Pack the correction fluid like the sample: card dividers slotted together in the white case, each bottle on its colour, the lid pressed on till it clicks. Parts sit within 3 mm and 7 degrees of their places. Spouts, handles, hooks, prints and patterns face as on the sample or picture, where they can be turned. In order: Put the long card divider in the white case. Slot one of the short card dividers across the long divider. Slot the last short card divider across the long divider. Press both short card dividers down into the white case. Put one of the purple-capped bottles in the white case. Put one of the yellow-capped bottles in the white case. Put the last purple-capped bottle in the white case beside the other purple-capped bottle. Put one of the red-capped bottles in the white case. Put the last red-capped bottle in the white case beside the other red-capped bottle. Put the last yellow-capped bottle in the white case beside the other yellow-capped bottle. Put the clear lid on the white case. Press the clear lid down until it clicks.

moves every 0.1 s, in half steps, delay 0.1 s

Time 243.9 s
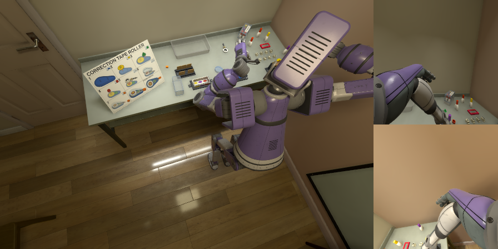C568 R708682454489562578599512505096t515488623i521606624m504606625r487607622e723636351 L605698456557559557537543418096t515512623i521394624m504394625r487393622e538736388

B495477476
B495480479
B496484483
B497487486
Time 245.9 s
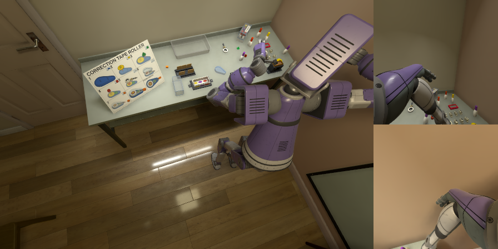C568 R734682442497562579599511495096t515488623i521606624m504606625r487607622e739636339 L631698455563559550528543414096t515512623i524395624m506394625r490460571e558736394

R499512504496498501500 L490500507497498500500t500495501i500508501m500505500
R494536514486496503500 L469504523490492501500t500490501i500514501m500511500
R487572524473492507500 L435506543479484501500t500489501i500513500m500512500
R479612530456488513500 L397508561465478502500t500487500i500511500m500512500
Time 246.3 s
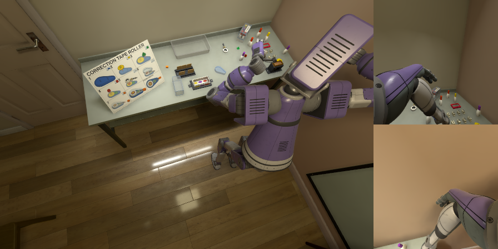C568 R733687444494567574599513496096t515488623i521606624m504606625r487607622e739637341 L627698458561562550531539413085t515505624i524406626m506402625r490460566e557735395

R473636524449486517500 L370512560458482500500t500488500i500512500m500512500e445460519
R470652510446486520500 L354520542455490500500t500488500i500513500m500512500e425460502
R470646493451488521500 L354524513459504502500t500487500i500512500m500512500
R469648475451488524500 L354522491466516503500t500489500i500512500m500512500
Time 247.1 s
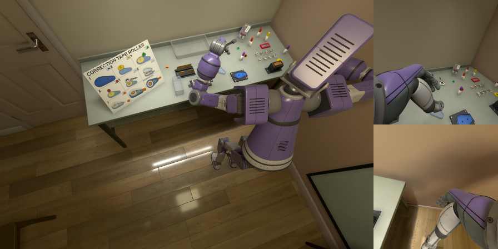C568 R719747436459591510591542493096t515488623i521606624m504606625r487607622e750665370 L571705460561578513522500402027t515477624i524436626m506433626r490460566e528724386

R466620415455500528500 L443496469500518497500t500497499i500503499m500502499
R466614404456502530500 L467498482500510497500t501488496i499507498m499508497r500500498
R466608393456504530500 L483500492t500499500i500501500m500501500r501500500
R466598384459506530500 L494500497500502500500t500493498i499502499m500503499r500500499
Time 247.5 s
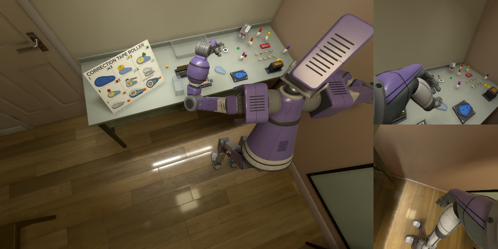C568 R711772416440578482580556477096t515488623i521606624m504606625r487607622e750682371 L560704453564576507510500401010t516466622i523442624m506440624r490460565e522723376

R466592384463510528500 Lt501487496i499505498m500505498r500500497
R470586394469514526500 L500500500t500503501i500497501m500499501r500500501
R480588441484522516500 Lm500496502r500500502
R493602513508532500500 Li501494502
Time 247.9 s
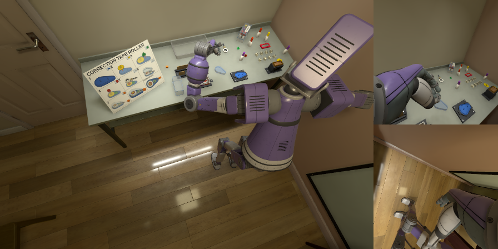C568 R704790393424558471565562456096t515488623i521606624m504606625r487607622e748694368 L560704453564577506510500400006t516463622i523441625m506441624r490460565e521722376

R506616565525540486500
R510624581531546480500
R509632574530554479500
R506640557528558477500
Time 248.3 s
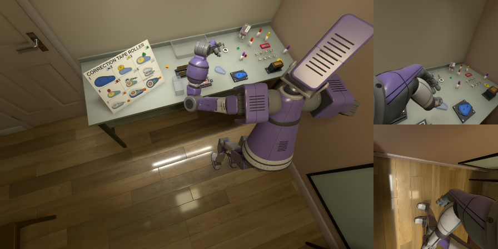C568 R704812404424565499556565449096t515488623i521606624m504606625r487607622e742711366 L560704453564577506510500400016t515469624i524438626m506438625r490460566e521722376

R500646531524562479500
R490646493518562479500
R479638456510560482500
R464624422501556484500
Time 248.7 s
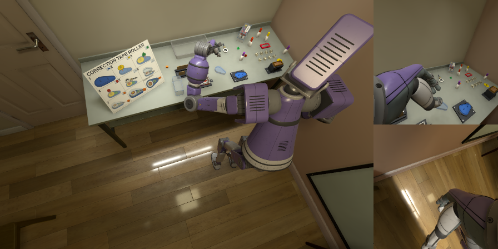C568 R704847410445572543539567437096t515488623i521606624m504606625r487607622e726732363 L560704453564577506510500400016t515469624i524438626m506438625r490460566e521722376

R456606397494548486500
R450584383489540489500
R446568373484534493500
R442554363480530494500
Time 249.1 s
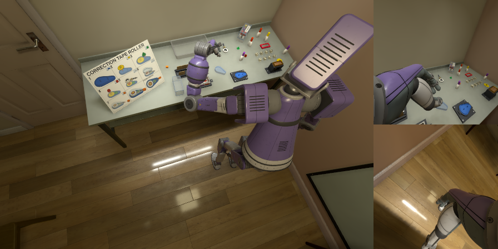C568 R695868389467578553520561423096t515488623i521606624m504606625r487607622e708745357 L560704453564577506510500400016t515469624i524438626m506438625r490460566e521722376

R447538377480524497500
R460522407484516499500
R474510441489508500500
R489504475
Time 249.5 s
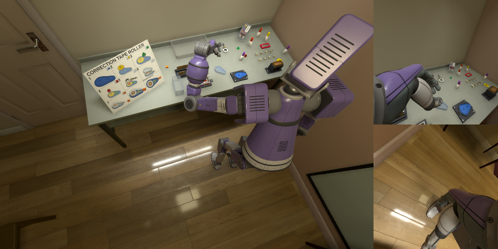C568 R685875365476585548509551414096t515488623i521606624m504606625r487607622e696749349 L560704453564577506510500400016t515469624i524438626m506438625r490460566e521722376

R497502494497500500500
R501500501
hold
hold
E506499
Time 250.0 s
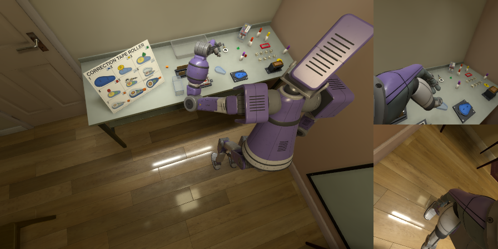C568 R684875363476585546509549413096t515488623i521606624m504606625r487607622e695749349 L560704453564577506510500400016t515469624i524438626m506438625r490460566e521722376

E525498
E556495
E590492
E619489
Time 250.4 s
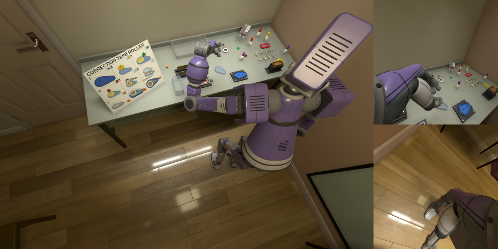C568 R685875363476585546509549413096t515488623i521606624m504606625r487607622e695749349 L560704453564577506510500400016t515469624i524438626m506438625r490460566e521722376

E639487
E644486
E639486
E619488
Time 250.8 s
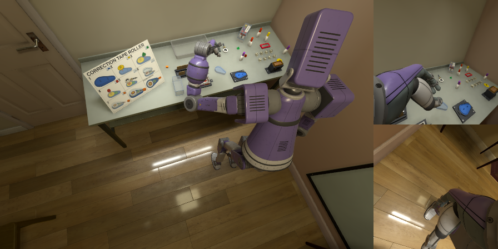C568 R685875363476585546509549413096t515488623i521606624m504606625r487607622e695749349 L560704453564577506510500400016t515469624i524438626m506438625r490460566e521722376

E589491
hold
hold
hold
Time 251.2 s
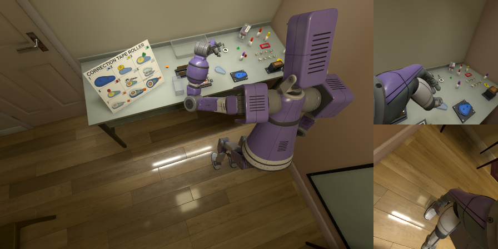C568 R685875363476585546509549413096t515488623i521606624m504606625r487607622e695749349 L560704453564577506510500400016t515469624i524438626m506438625r490460566e521722376

hold
hold
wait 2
L486512506
L471526512500498500500
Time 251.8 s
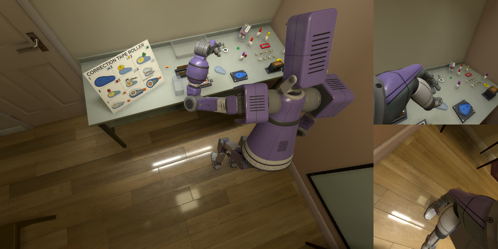C568 R685875363476585546509549413096t515488623i521606624m504606625r487607622e695749349 L560704453564577506510500400016t515469624i524438626m506438625r490460566e521722376

L452540519500494500500e505514485
L438550525500492500500
L421566532500492500500
L407578538500492500500
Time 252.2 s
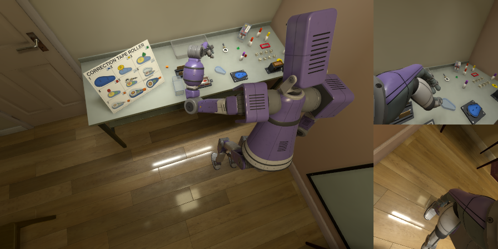C568 R685875363476585546509549413096t515488623i521606624m504606625r487607622e695749349 L549713458564576509514500401016t515469624i524438626m506438625r490460566e522725373

L402582539500490500500
L400582540499488502500
L402580539501490502500
L402582541501490502500
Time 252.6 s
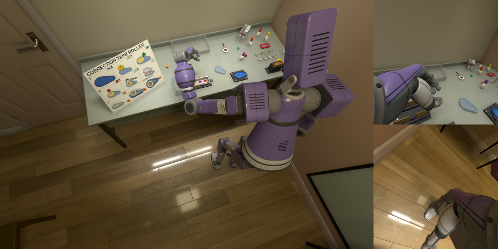C568 R685875363476585546509549413096t515488623i521606624m504606625r487607622e695749349 L531728465564576512519499402016t515469624i524438626m506438625r490460566e522725372

L404580540500490500500
L407578538499490502500
L422570535501490502500
L446558527501492502500
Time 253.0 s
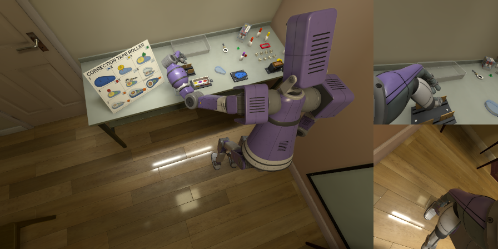C568 R685875363476585546509549413096t515488623i521606624m504606625r487607622e695749349 L508747474563576516526499403016t515469624i524438626m506438625r490460566e522721380

L471550518
L492542512
L504528507499498502500
L503516503
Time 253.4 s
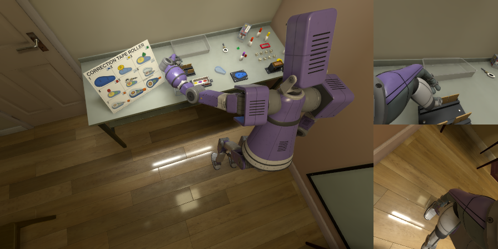C568 R685875363476585546509549413096t515488623i521606624m504606625r487607622e695749349 L503757478562576518529500404016t515469624i524438626m506438625r490460566e524717387

L502508501
hold
hold
L510512503
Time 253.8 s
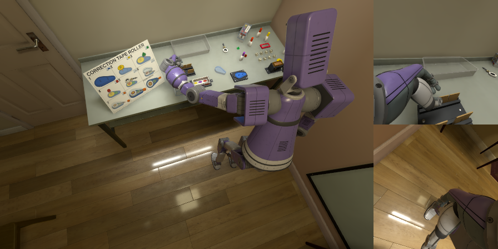C568 R685875363476585546509549413096t515488623i521606624m504606625r487607622e695749349 L504759478561577519529500404016t515469624i524438626m506438625r490460566e524718387

L517524505
L520530508
L517528507
L513520504
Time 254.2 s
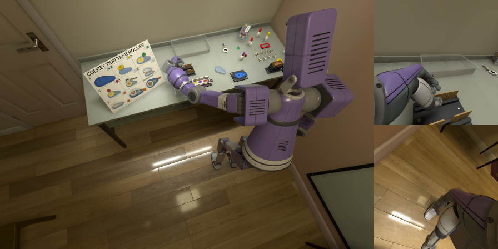C568 R685875363476585546509549413096t515488623i521606624m504606625r487607622e695749349 L507763479561577519529500404016t515469624i524438626m506438625r490460566e526719388

L508512502
L504508501
hold
Lr500500502
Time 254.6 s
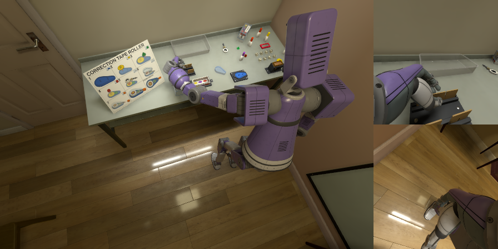C568 R685875363476585546509549413096t515488623i521606624m504606625r487607622e695749349 L508765480561577519529500404016t515469624i524438626m506438625r490460565e527720388

hold
Lt500498500i500504500m500503500
Lt500496500i500506500m500505500
L504504499i500506500m500505500
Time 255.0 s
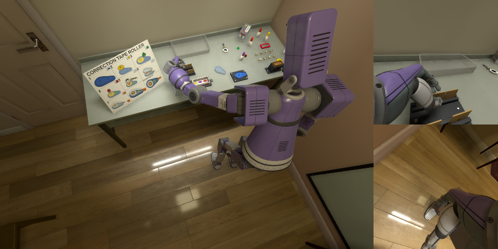C568 R685875363476585546509549413096t515488623i521606624m504606625r487607622e695749349 L508765480561577519529500404015t515469624i524438626m506439625r490460565e527720389

Lt499497500i500506499m500505500
Lt499497500i500506499m500505500r500500501
Lt500497500i500505500m500505500
Lt500496500m500504500
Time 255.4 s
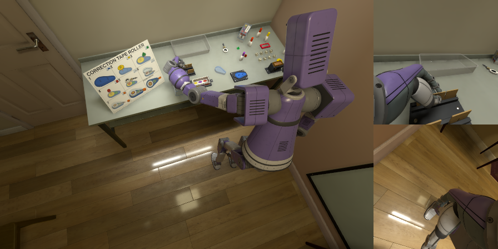C568 R685875363476585546509549413096t515488623i521606624m504606625r487607622e695749349 L508765480561577519529500404002t515464624i524447625m506446625r490460565e527720388

L502504499i500499500
Lt500498499i499502499m500501499
Lt501494498i499504498m500503498r500499499
Lr500500497
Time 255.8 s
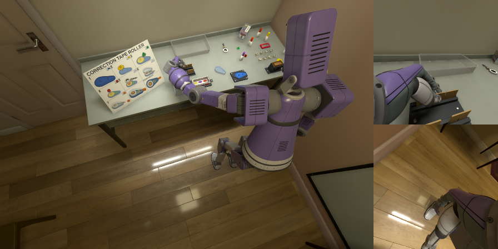C568 R685875363476585546509549413096t515488623i521606624m504606625r487607622e695749349 L508765480561577519529500404000t515463624i524448626m506448626r490460565e527720388

Lt501494498m500504498r500500497
Lr500500497
Lr500500497
hold
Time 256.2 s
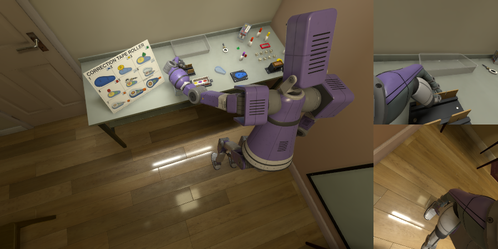C568 R685875363476585546509549413096t515488623i521606624m504606625r487607622e695749349 L509765480561577519529500404000t515462624i524449625m507448625r490459561e527720388

L500496500r500499498
L500482500
L502460499t500496499i499502500m499503499
L503440497m499502499
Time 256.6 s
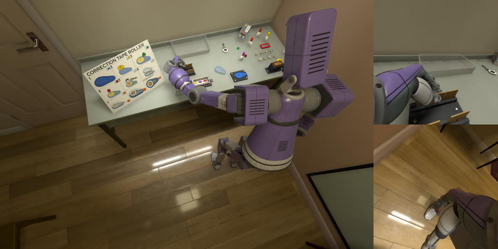C568 R685875363476585546509549413096t515488623i521606624m504606625r487607622e695749349 L509763480561577518529500404000t515462624i524449625m507448625r490459558e527720388

L514430488
L539440462t501495499i500503499r500500501
L563458438500498500500t501494499m500503499
L578478422t501493498i499504499r500499500
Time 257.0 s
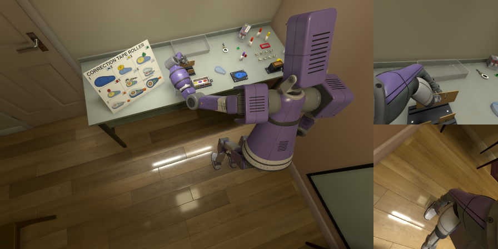C568 R685875363476585546509549413096t515488623i521606624m504606625r487607622e695749349 L514750475561577519530500405000t515462624i524449626m506448625r490459559e525724380

L584492417m500504499
L583500419499500498500m500504498r499499499
L577502425i499504498e529538421
L566508436501498498500r500500499e531532434
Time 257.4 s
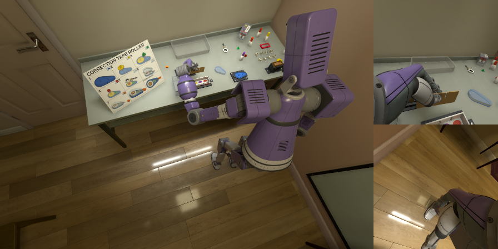C568 R685875363476585546509549413096t515488623i521606624m504606625r487607622e695749349 L531748458560577520531500405000t515462624i523449626m507449625r490457558e527734359

L548516454e527522447
L527526473e520514469
L512530487t500495498i500503499m499502499
L503524497r500500501
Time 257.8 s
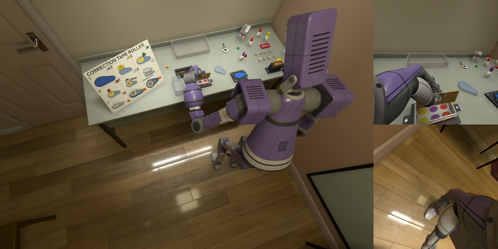C568 R685875363476585546509549413096t515488623i521606624m504606625r487607622e695749349 L540752449560577521532500405000t515462624i524449625m507449625r490457558e533739347

L501514498r500501501
L500506500
Lr500501501
hold
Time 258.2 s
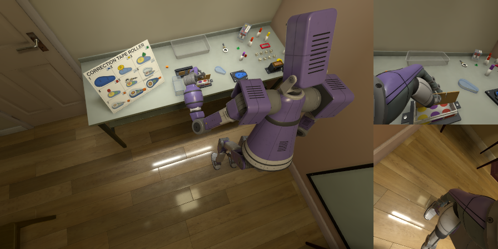C568 R685875363476585546509549413096t515488623i521606624m504606625r487607622e695749349 L540754449561577520532500405000t515463624i524450625m506449625r490459559e534740346

hold
L498502499501498498500
L498504499504494495500
L496506499506492495500
L496506499506490495500
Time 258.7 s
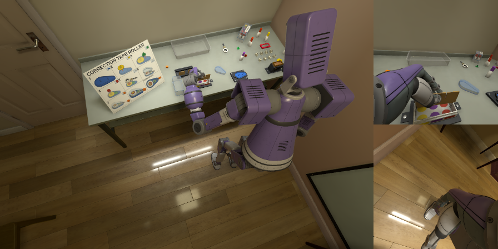C568 R685875363476585546509549413096t515488623i521606624m504606625r487607622e695749349 L540755449562575523535501406000t515463624i524450625m506449625r490459559e535741346

L498504499504492495500
L500502500503496497500
hold
hold
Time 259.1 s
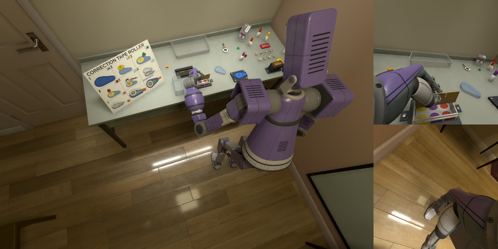C568 R685875363476585546509549413096t515488623i521606624m504606625r487607622e695749349 L539756449562573528539502408000t515463624i524450625m506449625r490459559e537742344

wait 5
L498504501
L498506501
L498508499
L499508498
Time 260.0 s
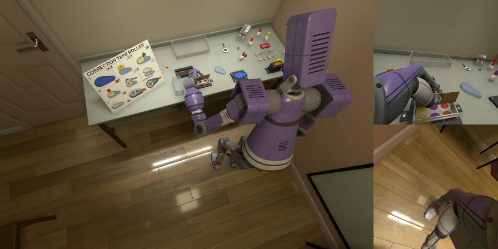C568 R685875363476585546509549413096t515488623i521606624m504606625r487607622e695749349 L539756449562573528539502408000t515463624i524450625m506449625r490459559e537742344

L496506499
L496504499
L498504499499500502500
L500506500499500504500
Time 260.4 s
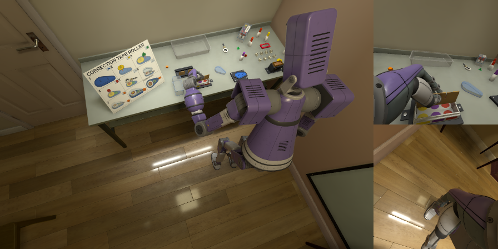C568 R685875363476585546509549413096t515488623i521606624m504606625r487607622e695749349 L539758449562573528539503408000t515463624i524450625m506449625r490459559e538742344

L504508501498500508500t501495499
L506508502496500511500
L504506501
L502502501499500504500
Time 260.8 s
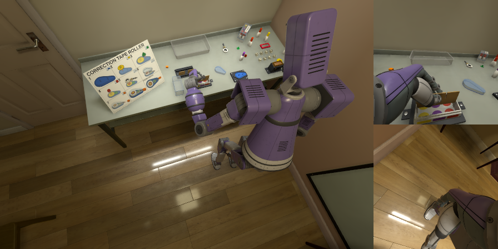C568 R685875363476585546509549413096t515488623i521606624m504606625r487607622e695749349 L539759449558577527538503408000t515463624i524450625m506449625r490459559e538742344

hold
hold
L502510501
L502520501
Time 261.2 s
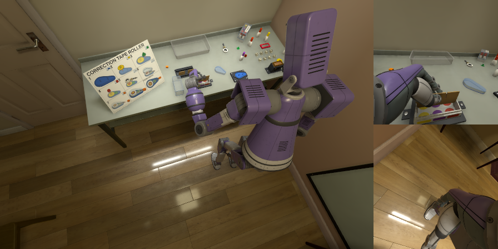C568 R685875363476585546509549413096t515488623i521606624m504606625r487607622e695749349 L539760449557578527538503408000t515463624i524450625m506449625r490459559e538742344

L500526500
L500526500500498500500
L500520500
L500512500
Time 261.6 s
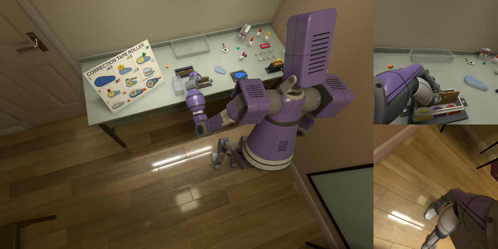C568 R685875363476585546509549413096t515488623i521606624m504606625r487607622e695749349 L539764449557578527539503408000t515463624i524450625m506449625r490459559e539743343

hold
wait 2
L500500500t500498500i500501500m500501500
Lt500501500i500499500m500499500
Lt500502500i500499500m500499500
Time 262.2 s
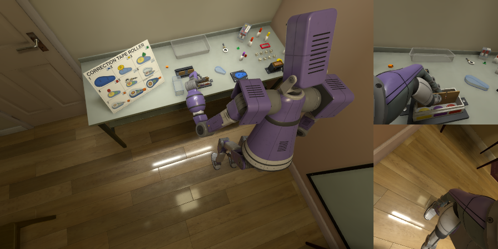C568 R685875363476585546509549413096t515488623i521606624m504606625r487607622e695749349 L539765449557578527539503408000t515463625i525449626m506448626r490459559e539743343

Lt500502500i500498500m500498500
Lt500502500i500497500m500497500
Lt500505500i500492500m500493500r500500501
L500494500t500502500i500494500m500495500r500500502
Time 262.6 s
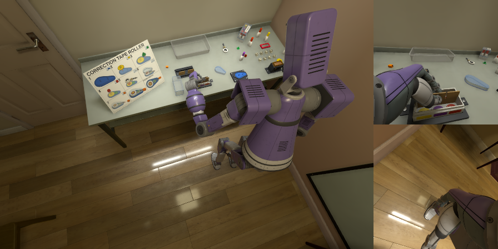C568 R685875363476585546509549413096t515488623i521606624m504606625r487607622e695749349 L539765449557578527539503408005t515466624i525447625m506445626r490459559e539743343

L500480500t500505500i500492500m500493500r500500503
L493464502t500502500r500501505
L470454510499502502500i499496500
L442456520498504501500
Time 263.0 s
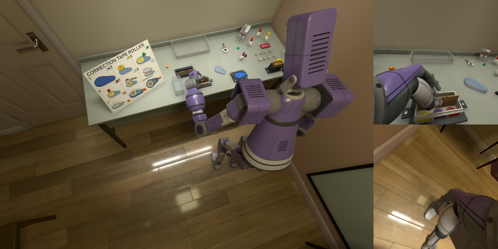C568 R685875363476585546509549413096t515488623i521606624m504606625r487607622e695749349 L538760450557578527539503408017t515470624i524438625m506438626r490460564e538743344

L411468531497506503500r500500501
L391480535494508505500r500500501
L384484538494508505500
L388486537496508505500
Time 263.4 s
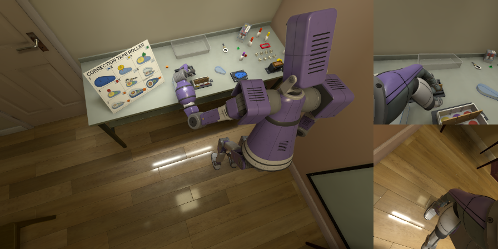C568 R685875363476585546509549413096t515488623i521606624m504606625r487607622e695749349 L519754456556580521534501406018t515470624i524437625m506437626r490460566e527735353

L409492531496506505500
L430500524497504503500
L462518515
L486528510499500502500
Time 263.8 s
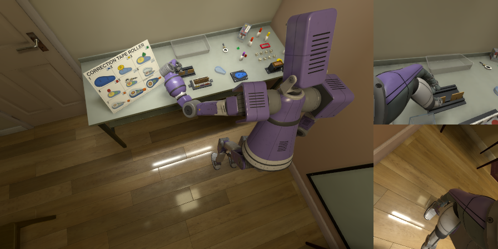C568 R685875363476585546509549413096t515488623i521606624m504606625r487607622e695749349 L502753462556581517530500405018t515470624i524437625m506437626r490460566e519724367

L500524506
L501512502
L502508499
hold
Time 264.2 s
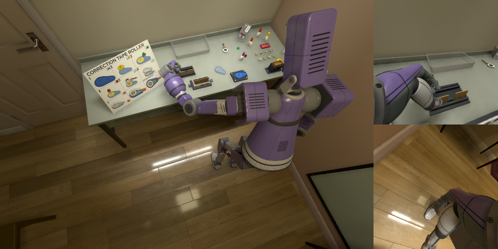C568 R685875363476585546509549413096t515488623i521606624m504606625r487607622e695749349 L501757463555582517530500405018t515470624i524437625m506437626r490460566e520724370

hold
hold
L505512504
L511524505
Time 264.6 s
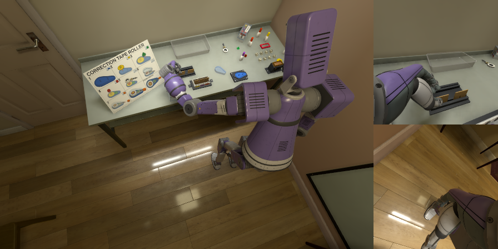C568 R685875363476585546509549413096t515488623i521606624m504606625r487607622e695749349 L501758463555582517530500405018t515470624i524437625m506437626r490460566e520724369

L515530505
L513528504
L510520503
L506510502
